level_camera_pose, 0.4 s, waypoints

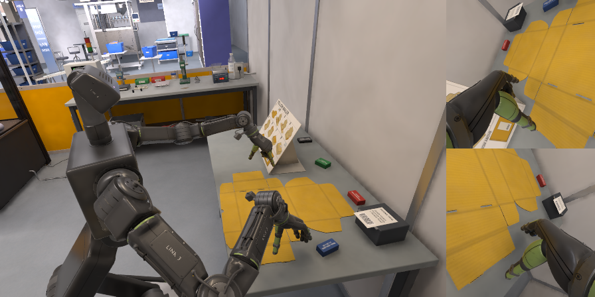R 162 686 589, -3 98 -20, 81 14 58, 96, tips 15 -12 123, 21 106 124, 4 106 125, -13 107 122, -28 104 102. L 136 630 1028, -4 99 15, -87 -11 47, 72, tips 15 12 123, 16 -105 124, 6 -43 75, -10 -40 66, -21 -39 60. Base. Camera 1530, -4 47 88, 100 8 0
R541672397497598480581514558096t500500500i500500500m500500500r500500500l500500500 L534657507496599515413489547072t500500500i500500500m500500500r500500500l500500500 B500500500

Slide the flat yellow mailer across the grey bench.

R541671397 L532671524499598519424487564071r499500500
